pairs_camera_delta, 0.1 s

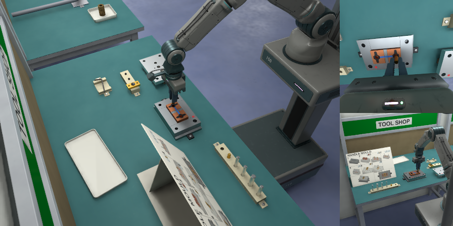R 14 -60 1192, 1 67 75, -47 -66 59, 10. Base. Camera 943, -1 -66 -75

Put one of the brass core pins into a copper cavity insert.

position x=+0 y=+2 z=+1 rotation rx=+0.0 ry=+0.0 rz=+0.0 grip=-10 | base forward=+0 left=+0 turn_left=+0.0
